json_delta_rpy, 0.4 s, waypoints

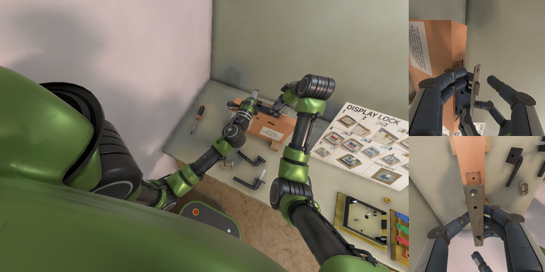R 640 -33 233, -3 31 -95, -100 -1 3, 7, tips 0 -13 145, 12 12 146, -12 11 146. L 632 58 245, 88 -4 -47, 48 3 88, 36, tips 0 27 146, 12 -26 147, -12 -26 146. Base. Camera 90 24 825, 43 22 -88, 46 -89 0

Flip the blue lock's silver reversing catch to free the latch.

{"right": {"position": {"x": 0.1, "y": -1.3, "z": -2.1}, "rotation": {"roll": -0.3, "pitch": 0.2, "yaw": 0.1}, "grip": 0.00, "thumb": {"thumb_x": 0.0, "thumb_y": 25.9, "thumb_z": -13.6}, "index": {"index_x": 0.0, "index_y": -25.3, "index_z": -13.5}, "middle": {"middle_x": 0.0, "middle_y": -26.0, "middle_z": -15.4}}, "left": {"position": {"x": -11.9, "y": -2.0, "z": -2.1}, "rotation": {"roll": 2.4, "pitch": -0.3, "yaw": 1.2}, "grip": 0.26, "thumb": {"thumb_x": 0.0, "thumb_y": -0.4, "thumb_z": 0.6}, "index": {"index_x": 0.0, "index_y": 0.8, "index_z": -0.5}, "middle": {"middle_x": 0.0, "middle_y": 4.9, "middle_z": -0.6}}, "base": {"forward": 0.1, "left": 0.5, "turn_left": 0.1}}
